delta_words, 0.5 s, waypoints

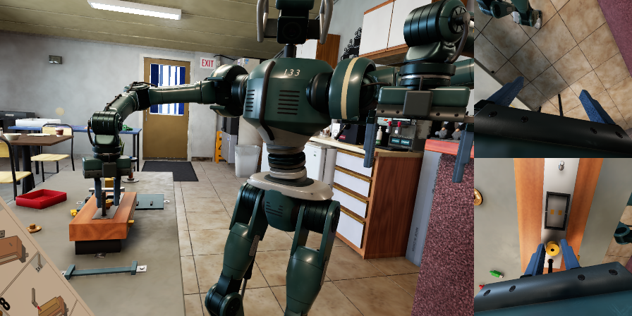R -329 268 731, 0 100 0, 84 0 54, 31. L 277 72 438, 0 100 0, 79 0 -62, 110. Base. Camera 373, 1 17 99, 100 -7 0

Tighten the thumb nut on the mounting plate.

R right 0 ccw 63 L right 0 B500500500
